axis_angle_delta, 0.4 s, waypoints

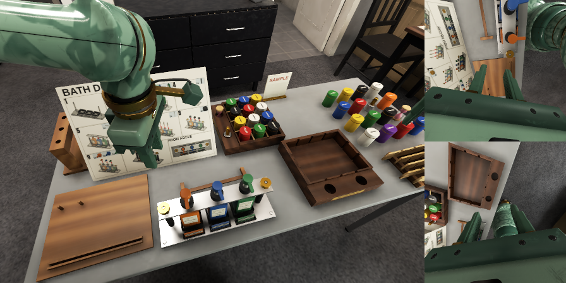R 416 -423 310, 1 0 -100, -71 -71 -1, 59. L 377 113 279, 1 1 -100, -100 8 -1, 34. Base. Head 0 51. Camera 152 0 592, 63 0 -78, 0 -100 0

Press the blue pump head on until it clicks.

right position: 0.0 0.0 0.0; rotation: 0.99 -0.10 -0.05 0.1
left position: -0.8 -5.0 -1.3; rotation: -0.01 0.00 1.00 46.5
base: 0.0 0.0 0.0
